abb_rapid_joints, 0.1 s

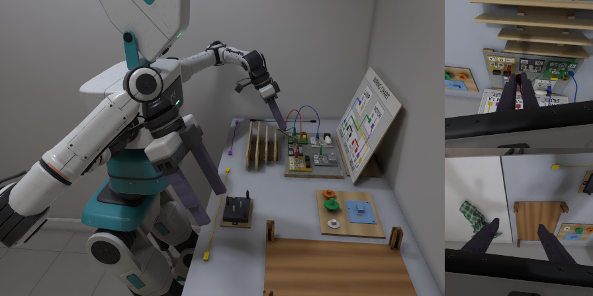R joints 108 93 -64 131 -80 105 -134, 344 -395 277, 43 -6 -90, 13 99 0, 89. L joints 94 70 -85 127 76 -81 74, 459 273 143, 42 -3 -91, -23 96 -14, 12. Torso joints 309. Base. Camera 489 -945 699, -18 86 -47, 98 18 -5
T_ROB_R: MoveAbsJ [107.6,92.7,-64.3,130.8,-80.3,105.3,-134.5], vmax, fine, tool0;
T_ROB_R: g_MoveTo 89.0;
T_ROB_L: MoveAbsJ [93.9,69.6,-85.1,127.5,76.1,-81.1,73.8], vmax, fine, tool0;
T_ROB_L: g_MoveTo 11.9;
Set_torso [309.0];
Set_base [0.0,0.0,0.0];

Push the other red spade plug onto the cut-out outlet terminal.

T_ROB_L: MoveAbsJ [88.3,72.4,-88.8,132.3,61.3,-74.8,72.8], vmax, fine, tool0;
T_ROB_L: g_MoveTo 0.0;
Set_base [0.2,0.0,0.0];
